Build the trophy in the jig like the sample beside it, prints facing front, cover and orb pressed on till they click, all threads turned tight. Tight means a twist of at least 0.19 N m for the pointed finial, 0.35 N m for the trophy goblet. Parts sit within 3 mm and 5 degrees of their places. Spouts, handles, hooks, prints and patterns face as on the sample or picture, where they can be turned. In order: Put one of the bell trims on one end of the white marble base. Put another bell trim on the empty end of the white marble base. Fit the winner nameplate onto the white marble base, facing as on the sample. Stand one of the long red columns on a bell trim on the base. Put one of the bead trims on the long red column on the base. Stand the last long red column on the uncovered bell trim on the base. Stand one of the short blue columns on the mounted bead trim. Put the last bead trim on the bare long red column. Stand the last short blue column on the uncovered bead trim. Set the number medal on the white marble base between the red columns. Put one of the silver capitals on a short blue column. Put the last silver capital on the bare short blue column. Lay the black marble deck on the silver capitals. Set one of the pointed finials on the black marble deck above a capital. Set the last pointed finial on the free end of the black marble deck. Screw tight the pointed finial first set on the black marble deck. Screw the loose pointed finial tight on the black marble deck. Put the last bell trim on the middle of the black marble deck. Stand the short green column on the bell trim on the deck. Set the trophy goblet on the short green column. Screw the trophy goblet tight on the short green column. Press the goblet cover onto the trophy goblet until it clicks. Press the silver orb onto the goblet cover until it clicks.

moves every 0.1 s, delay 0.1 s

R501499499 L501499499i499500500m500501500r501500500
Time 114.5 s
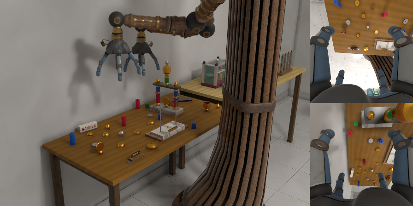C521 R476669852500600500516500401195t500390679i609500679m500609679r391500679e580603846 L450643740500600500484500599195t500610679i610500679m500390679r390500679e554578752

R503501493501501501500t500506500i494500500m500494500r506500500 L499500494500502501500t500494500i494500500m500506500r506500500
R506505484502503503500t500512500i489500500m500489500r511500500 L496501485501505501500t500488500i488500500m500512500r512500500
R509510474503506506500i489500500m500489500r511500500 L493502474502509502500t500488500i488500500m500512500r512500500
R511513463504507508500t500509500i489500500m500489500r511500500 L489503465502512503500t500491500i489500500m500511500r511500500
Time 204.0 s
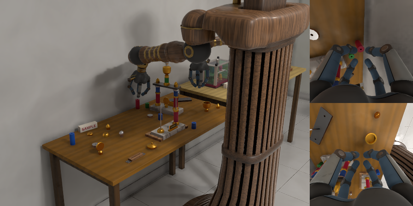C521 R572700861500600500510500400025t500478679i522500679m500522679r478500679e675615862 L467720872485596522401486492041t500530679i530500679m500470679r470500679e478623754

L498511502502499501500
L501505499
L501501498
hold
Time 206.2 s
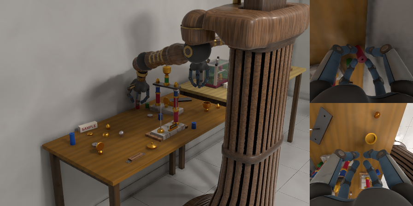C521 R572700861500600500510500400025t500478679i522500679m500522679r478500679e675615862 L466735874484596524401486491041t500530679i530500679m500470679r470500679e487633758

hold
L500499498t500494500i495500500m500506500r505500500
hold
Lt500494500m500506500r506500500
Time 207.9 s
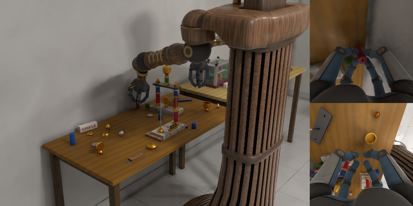C521 R572700861500600500510500400029t500475679i524500679m500524679r476500679e675615862 L467733874483595525402486489024t500521679i523499679m500477680r478499679e486632757

R500496498 L506462483499493500500
R500496497m500502500 L509458473500491500500
R500496497 L512461464500490499500
R500496498 L513464459499489499500e470480475
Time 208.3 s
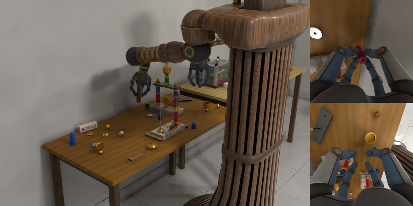C521 R572699860500600500510500400041t500470679i530500679m500530679r470500679e675614862 L470718865480595523403485479024t500521679i523499679m500477680r478499679e473623750

R500497498 L515468457499488499500e475481478
R500497498500501500500 L516472456499488499500e478484478
R499495496 L516474455499488499500e481486480
R494486487500503500500 L517475453498487499500e483489479
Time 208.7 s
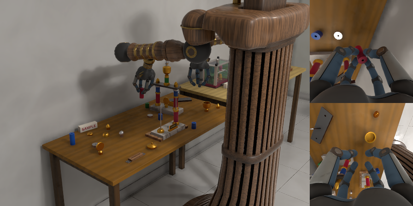C521 R572698860500600500509500400041t500470679i530500679m500530679r470500679e675614862 L475706849477595520408486464024t500521679i523499679m500477680r478500679e460615737

R488478476500505500500 L517476452498487499500e485491480
R480477467500506500500 L517478452499487499500e487491482
R474481462500506500500 L516479451499486499500e488492482
R468488462500507500500 L516480451498486499500e490493484
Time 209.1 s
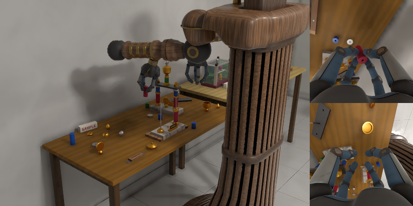C521 R565689849499600500501500400041t500470679i530500679m500530679r470500679e670612865 L484694826474595515418486445024t500521679i523499679m500477680r478500679e452610727

R465496464500508500500 L517481451498487499500e491496484
R462503468499508500500 L518482452499487499500e492496485
R461508471499507500500 L518483451499486499500e493496486
R460515476500508500500 L518483450498487499500e492497484
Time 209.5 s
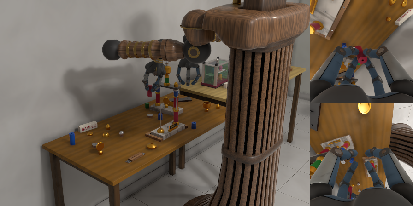C521 R549688834500600500489500401041t500470679i530500679m500530679r470500679e650615871 L492686805473596509431487429024t500521679i523499679m500477680r478500679e447607718

R459520479500508500500 L517483450498488499500e493499484
R460524483500508500500 L517485450499488499500e494496485
R461527487500508501500 L518487450499488500500e494480489
R463530491500508501500 L518489451498489500500e495478491
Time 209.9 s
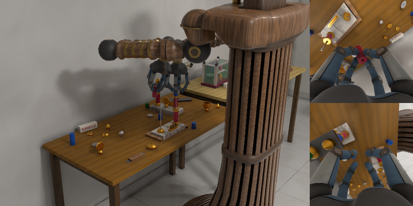C521 R532698826501600500477500403041t500470679i530500679m500530679r470500679e627622871 L499680783472596504445488418024t500521679i523499679m500477680r478500679e444605710

R465532494501508501500 L517491455498490499500e496487490
R466535497501507501500 L514495462499492499500e498481493
R468538499500507501500 L510500469499494500500e499481496
R473536502500507501500e478522489 L507503481499496499500e499492497
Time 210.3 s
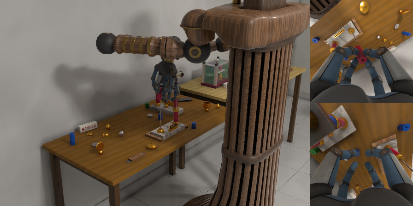C521 R516713823501600500466500406041t500470679i530500679m500530679r470500679e611632868 L506677765472596500456487411024t500521679i523499679m500477680r478500679e442596706

R478534503501506502500e482516489 L504505491499497499500
R485529502501504502500 L502503496
R491526501501503501500
R496516502501502501500
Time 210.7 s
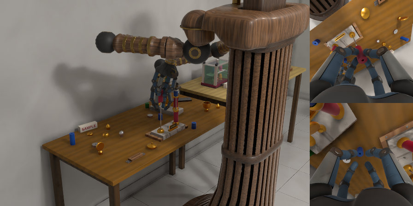C521 R507728824501600500458500409041t500470679i530500679m500530679r470500679e603640863 L507679762472596498459487410024t500521679i523499679m500477680r478500679e442594706

R499510501500501501500 L501499499
hold
hold
hold
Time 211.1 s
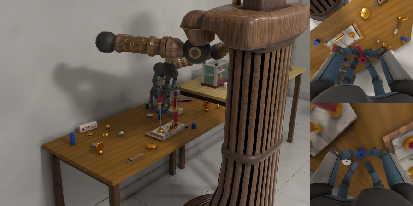C521 R506732824500600500457500410041t500470679i530500679m500530679r470500679e602643861 L507679762473596498459487410024t500521679i523499679m500477680r478499679e442594706

hold
hold
R501500500 L501500499
hold
hold
L500500499
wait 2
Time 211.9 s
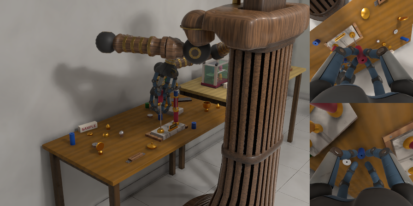C521 R506732825500600500457500410041t500470679i530500679m500530679r470500679e602643862 L507679762473596498459487410024t500521679i523499679m500477680r478500679e442594706

R501502499 L501502499
R501506499 L501505499
R500510500 L500508499i496501498m501508496
R500513499 L500509499501500499500
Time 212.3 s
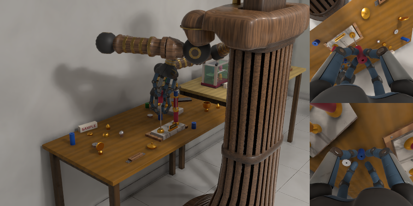C521 R506734825500600500457500410041t500470679i530500679m500530679r470500679e602644861 L507681762473596498459487410024t500521679i523499679m500477680r478499679e442595706

R500514499 L500508498
R500514499 L500506498
R501511499 L501504499
R501507499 L501503499
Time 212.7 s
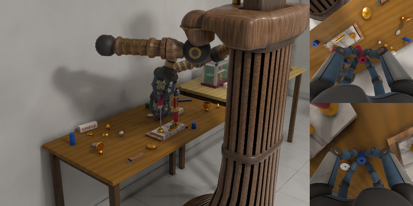C521 R506741825500600500457500410041t500470679i530500679m500530679r470500679e602647860 L507684762473596499459488410024t500521679i523500679m500478680r478499679e441598705

hold
hold
R501500499
hold
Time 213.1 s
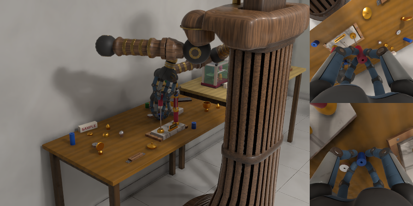C521 R506742825500600500457500410041t500470679i530500679m500530679r470500679e602648859 L507685762473596499459488410024t500521679i523500679m500478680r478499679e441599705

hold
L501500500
Rt500506500i495500500m500494500r505500500 L501501500
R500499499 L501504499
Ri495500500r506500500 L501509499
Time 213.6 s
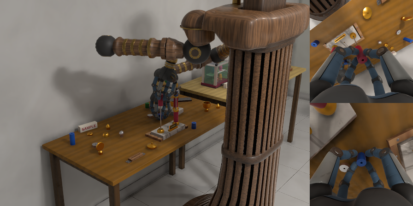C521 R506742825500600500457500410039t500471679i530500679m500530679r470500679e602648859 L507685762473596499459488410024t500521679i523500679m500478680r478499679e442599705

Rt500506500i495500500m500494500r506500500 L500515499
Rt500505500i495500500m500494500r506500500 L500520498
Rt500506500i495500500m500494500r506500500 L500524499e502511502
Rt500500499i494500500m500499499r502500499 L501527499
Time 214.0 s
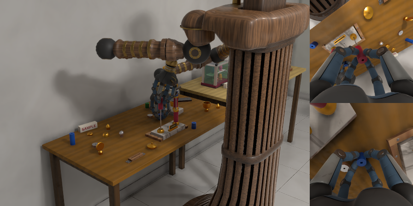C521 R506742825500600500457500410025t500478680i523500679m500523680r477500680e602648859 L507692762473596499459488410024t500521679i523500679m500478680r478499679e442603705

Rt500504498i496500498m500494497r505500497 L501529499
Rt500505497i495500497m500493496r506500496 L501531499
L501531499
Rt500504498 L501529499
